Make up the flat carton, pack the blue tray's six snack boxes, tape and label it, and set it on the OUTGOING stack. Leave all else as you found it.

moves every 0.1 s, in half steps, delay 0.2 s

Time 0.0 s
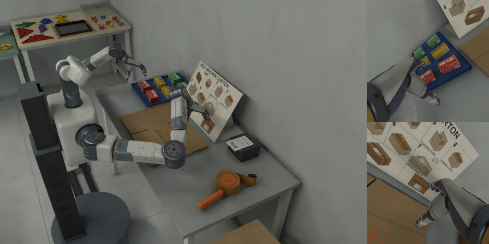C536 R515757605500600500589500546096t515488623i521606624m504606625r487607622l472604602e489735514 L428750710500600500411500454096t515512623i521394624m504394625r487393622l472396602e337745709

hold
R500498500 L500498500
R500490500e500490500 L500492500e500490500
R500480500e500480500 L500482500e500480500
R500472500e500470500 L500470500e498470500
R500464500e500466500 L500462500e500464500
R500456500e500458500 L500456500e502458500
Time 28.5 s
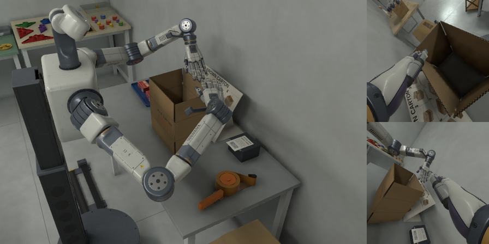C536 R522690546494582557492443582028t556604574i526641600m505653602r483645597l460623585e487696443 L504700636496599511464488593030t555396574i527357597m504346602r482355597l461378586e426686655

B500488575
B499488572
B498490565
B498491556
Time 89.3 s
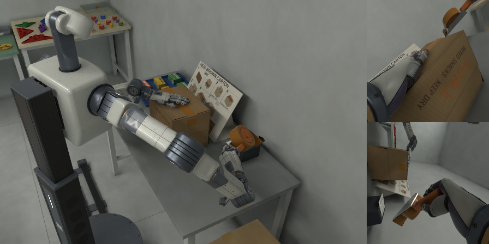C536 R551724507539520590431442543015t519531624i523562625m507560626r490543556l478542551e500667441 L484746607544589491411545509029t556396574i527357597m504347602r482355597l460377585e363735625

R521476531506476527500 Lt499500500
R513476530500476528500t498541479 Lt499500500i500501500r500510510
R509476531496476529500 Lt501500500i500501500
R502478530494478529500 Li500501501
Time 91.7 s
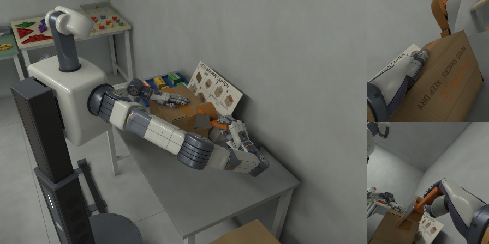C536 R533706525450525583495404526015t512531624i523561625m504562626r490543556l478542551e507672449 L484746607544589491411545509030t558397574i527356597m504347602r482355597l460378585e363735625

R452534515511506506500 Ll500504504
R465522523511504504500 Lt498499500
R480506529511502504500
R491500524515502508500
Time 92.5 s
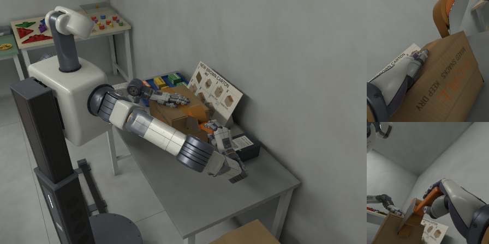C536 R524712530454513588501401515016t509526624i524557624m504558625r490543556l478542551e507674449 L484746607545589491411545508029t555396575i526357597m503347602r481355597l459377585e363735625

Lt499500500
Rt509546479 Lm502507507r503511511
R498486512 Lt499500499m503506507l502503504
R498472512 Lt501500499
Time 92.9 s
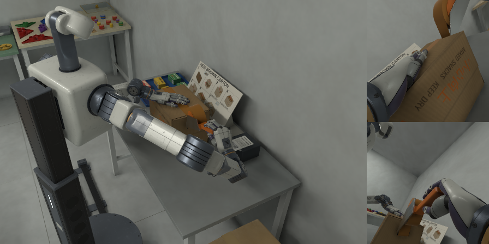C536 R524712530454513588501401515016t510526624i524557624m509558625r490543556l478542551e507674449 L484746607545589491411545508029t553396575i526357597m504346602r481355597l459377585e362735625

R500462512t510547479i497487495 Lt500499500m502506507l502503504
R500458512 Lt501500500i501501502m502507508l502504504
R500468512t511547478 Lt501500500m502507507r503511512l502505505
hold
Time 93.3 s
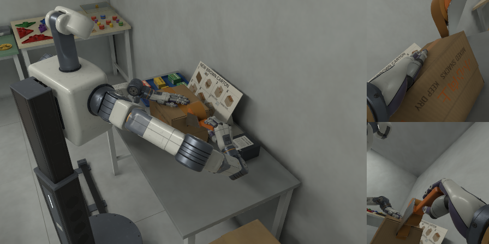C536 R524706531455514588501401516016t510526624i524557624m509558625r490543556l478542551e505671447 L484746607545589491411545508029t554395574i527356597m504346602r482355597l460377585e362735625

Lt502501500i500501501r503511511l502504504
Lt501500500r503510510
Rt512547478i497487494m496480487 Li500500499m501506505l502503503
R498492512 Lm501506505
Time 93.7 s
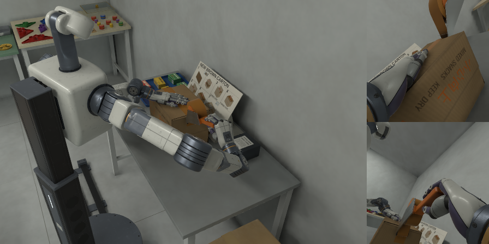C536 R524704531454514588501401516016t511526624i524557624m509558625r490543556l478542551e505671446 L484746608545589491411546508029t556396574i527357598m505347603r482356598l460378586e362735625

R500476514 Lm501506504l502503504
R502458516 Lm501505504
R499442520507496503500 Lm501505503r503510509l502503504
R492430527500496500500t510548477m499482488 Li499500501r503510509l502503504
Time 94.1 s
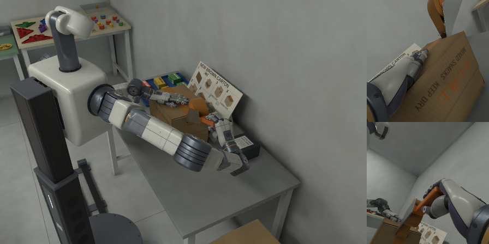C536 R525699531454514588501401516017t513526625i523558624m506557625r490543556l478542551e504670445 L484746607545589491411545508029t556396574i527357596m505347601r482355597l461377585e362735625

R491420532493498497500i498483493 Lm501507505
R499418520487498492500t503545478i498481492m499483490e471480468 Li499501501r503512511l501504504
R516412496484498488500e471484468 Lt499500501i499500500m500506506l501505505
R531412475482496485500e474488476 Ll500504504
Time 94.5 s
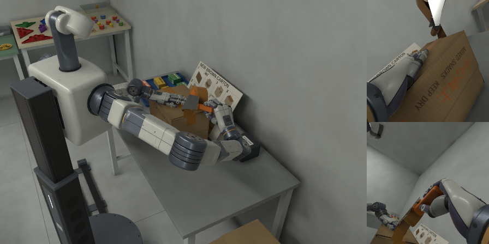C536 R523686537453523585497403524016t520527625i524561625m507556624r490543556l478542551e499665440 L484746608544589491411545508029t556396574i527356596m505347600r483355596l461376585e363736625

R545410461481496483500e484490484 Li500501501m500504505r502513512
R544426459485496484500t501545477m497482489 Lt501501500m500505506
R530456473495498491500 Lr503513513
R513486492500498498500 Lt501500500m500506507
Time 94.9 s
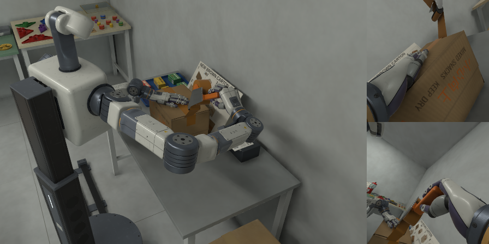C536 R531668528455541579483409538016t519527625i526560625m508557624r490543556l478542551e496663436 L484746608544589491411545508030t555396575i526356596m505347601r482355597l460377585e363735625

Lt499500500m500507508
Lt499500500m499506507r503512512
Lt499499500m499507507
Lt501500500m499507508l500504504
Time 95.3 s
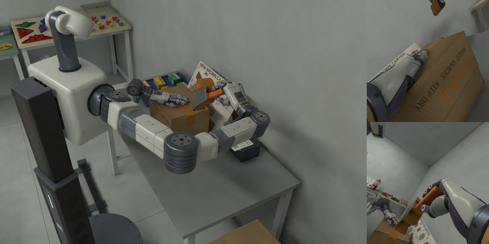C536 R531668528454542579482409538016t518527625i526560625m509557625r490543556l478542551e496663437 L484746607545589491411545508030t555396575i526356596m505347602r482355597l460377585e363735625

Li501501501
R504502501t501545478i495483493 Lr503513512
Lm500505506
Lt499499499
hold
R504500501 Lr503512512
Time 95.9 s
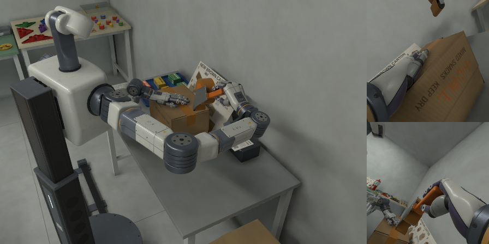C536 R531668528454542579482409538016t518528625i524560625m508558625r490543556l478542551e496663437 L484746607545589491411545508030t556396575i527357597m504347602r482355598l460377585e363735625

R506500501
R527516502505506491500 L500502498
R557540502511514480500 L500464498t500500501i500501501m500505505
R579556500514518474500 L498448500l501503504
R583558498514518470500 L494452503498500510500i499499500m500499499r502507506l500499499
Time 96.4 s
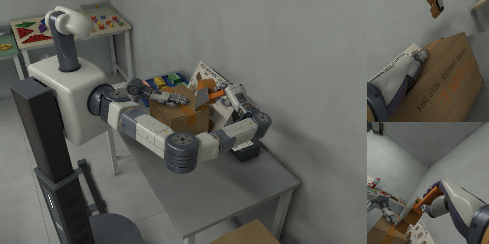C536 R539673528463543583476410536016t517528625i524560625m508558625r490543556l478542551e498664438 L483742607541591490410542508027t556396574i527357598m505351607r484364606l461381589e364734627

R574556497514520470500t501545477m496482489 L487466508497498508500t499500500m500496496r499496496l500497497
R568556494513520468500 L480474513499498506500t501500500m500496496r498492492l499497496
R566558492514520470500 L476478516499500506500t501500500m500497497r498492492
R565558490512520470500t503545478m494479488 L476482518499500504500r498493493
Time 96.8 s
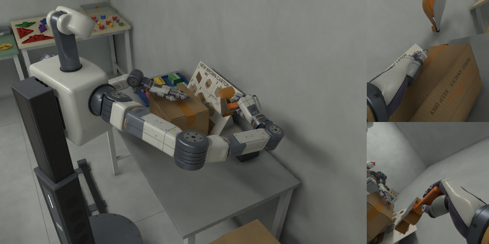C536 R555685528485542590461414533016t514528624i524559625m511560625r490543556l478542551e504667445 L480735609536593490407537507029t555396574i526356597m505347603r484361603l460378586e366731630

R561558487512522470500 L478482517499498504500
R554556482514522470500 L478482515499498504500t499500500
R543556475514522470500 L476482514t501500500r500499499
R536556472512524470500t507545477m497478487 L474484516499500504500t499500500
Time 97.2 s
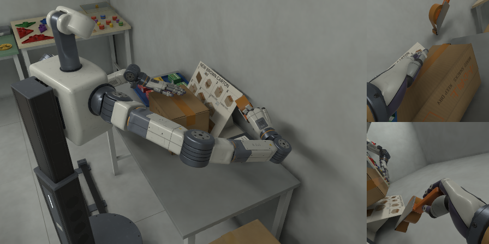C536 R567696525504537593450420534016t513529624i524559625m508560626r490543556l478542551e508671451 L476732612534593489406535506030t556396574i526356597m505346602r482355598l460378585e363729634

R525558466510526472500 L474484518499498504500t500500501
R514556459510526472500 L476482518499498504500
R493556453506526473500 L478482515499498504500
R474554447502526471500 L478480515
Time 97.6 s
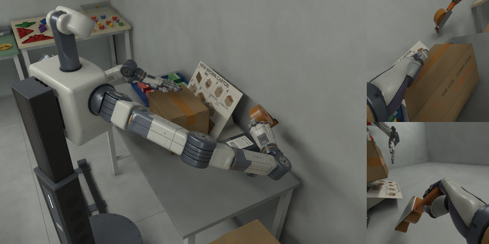C536 R574710517529527592441430540016t513529624i524559625m507560626r490543556l478542551e509674452 L471728616531594488405532505030t556396575i526356597m505346602r482355597l460378585e360726637

R448550447496526472500 L476480516499500504500t500500499
R428548448488524473500 L476480516499500504500
R410542455480520477500e445434441 L476480516499498504500
R406536463476516477500t508545477e442436448 L476480516499498504500
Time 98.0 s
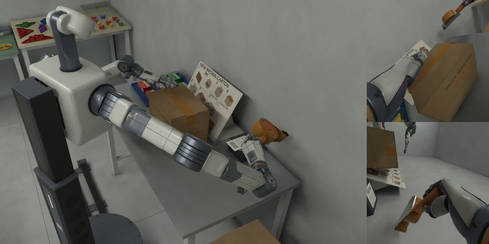C536 R566719508548525584438442553016t513529624i524559625m507560626r490543556l478542551e501667442 L467725619529595488405530504030t555396574i526356597m505346602r482355597l460378585e358723640

R407532473473510480500 L478480515499498504500
R412534479469506480500 L478480515499498504500
R425536487467502483500 L478480515499498504500
R436538491467498483500 L478480515
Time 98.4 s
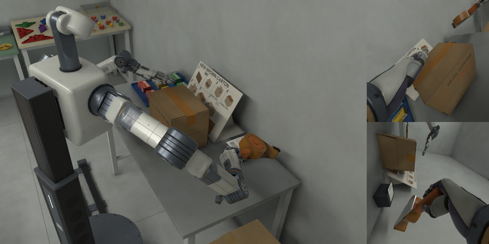C536 R548727501560534573437463569016t514529624i524560625m507560626r489543556l478542551e490654433 L462720622527596488404527502030t556396574i526356597m505346602r482355597l460378585e355720642

R448542493467496485500 L478480515499500504500
R463548495467494485500 L478480515499500504500
R477560497476496487500 L484486513
R490570499 L493496505498498502500
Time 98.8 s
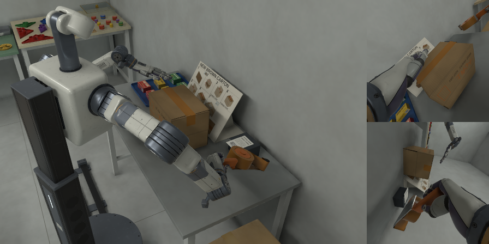C536 R537737499563545564434488574016t514529624i524560625m507561626r489543556l478542551e486648431 L458716625524596487403525501030t556396574i526356597m505346602r482355597l460378585e352717645

R489574494498498498500 L500500500
R481572483 L502500500500500500500
R472570476494498503500 L500500500
R468566476489498506500
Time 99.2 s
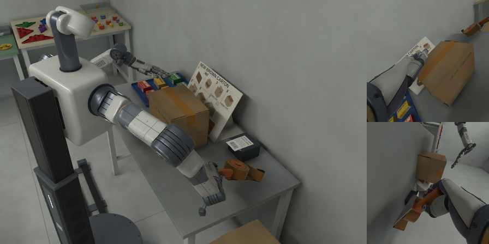C536 R534752498562548562432494573016t515530624i524560625m507561626r489543556l478542551e491655434 L457716626523596486403524501030t556396574i526356597m505346602r482355597l460378585e352716645

R468568478485498508500
R475570481485498510500
R482570487486498512500t512543478m498475486
R486564490486498512500
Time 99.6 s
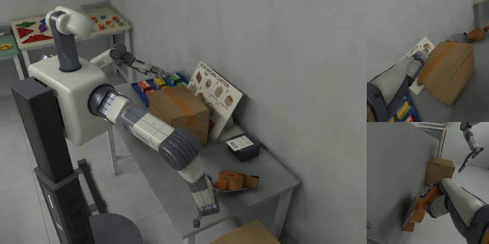C536 R528768493559557557431497573015t508530624i524559624m507562625r490543556l478542551e496661437 L457715626524596486403524501030t556396574i526356597m505346602r482355597l460378585e352716645

R489556494486498512500t515544478m498476487
R492548497485500508500t513541482i497485494m499479489
R496532499489500506500t504519494i499492497m499490496
R498514498t496499499i500499499m499501500
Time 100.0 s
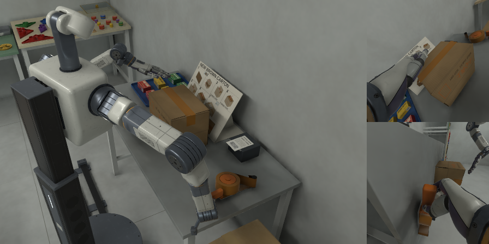C536 R526779491555565553431499573016t514530624i524561625m507560624r490543556l478542551e500667440 L457716626524596486403524501030t556396574i526356597m505346602r482355597l460378585e352716645

Rt495497499i500500499m501503501
Rt496496499i500502499m501505500
Rt499491500i500510500m500513501r500499502l500499501
Rt502492500i500512500m500510500r500498506l501498505
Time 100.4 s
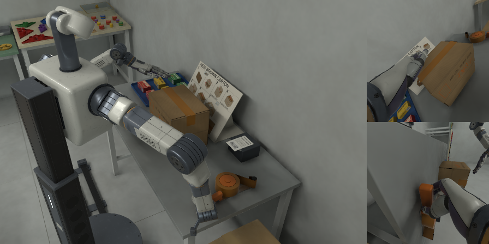C536 R525781491554567551431500573024t511525624i524564625m506564625r490543556l478542551e500668441 L457715626524596486403524501030t556396574i526356597m505346602r482355597l460378585e352716645

Rt503496500i500508500m500506500r500499504l500499504
Rt503501500i500502500l500499503
Rr500498504l501498503
hold
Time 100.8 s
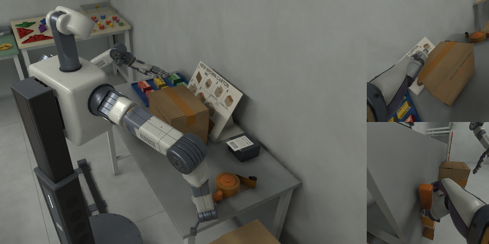C536 R525781491554567551431500572038t514520624i524573625m506572625r490541561l478540555e500668441 L457715626524596486403524501030t556396574i526356597m505346602r482355597l460378585e352716645

Ri500499500l501499503
Rr500500502
hold
Rr500501501l500501501
Rr500501501
R498500498
R496498499
R498498498
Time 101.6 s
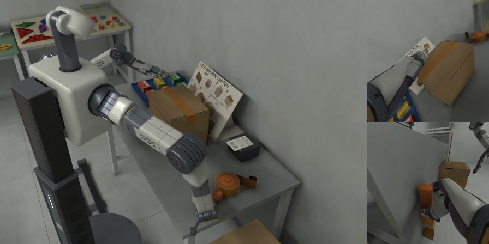C536 R525781491554567551431500572036t514521624i524572625m506572625r490540566l479539559e500668441 L457715626524596486403524501030t556396574i526356597m505346602r482355597l460378585e352716645

hold
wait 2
Lt503502501i500502501m500500499
Lt519518512i498510510m500504504r501502502
Lt521547530i497517516m500519515r502509509l502502503
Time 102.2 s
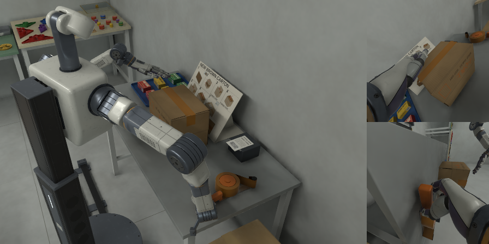C536 R525780491554567551431500572036t514521624i524572625m506572625r490540566l479539559e500667440 L457716626524596486403524501030t556396574i526356597m505346602r482355597l460378585e352716645

Lt500575544i495532523m499534520r503519515l505507509
Lt457589539i497525516m499535517r504527518l509514514
Lt446570521m500528508r503527515l509513512
Lt455541504i499508503r502518508
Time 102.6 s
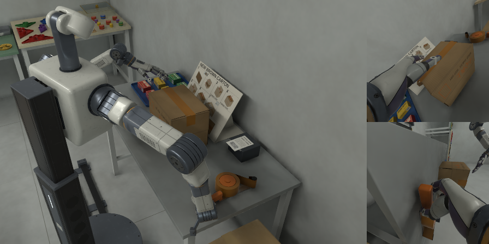C536 R525780491554567551431500572036t514521624i524572625m506572625r490540566l479539559e500667440 L457716626524596486403524501062t572454612i522381618m504373620r485369610l463381591e352716645

Lt477519497r501510504l503504503
Ll502504503
R500482500t501493500i500507500m500507500 L501500504496500499500t496494500i500503500m500506500r500507501l502506504
R500450500 L499500510489500494500t498492501l501505503
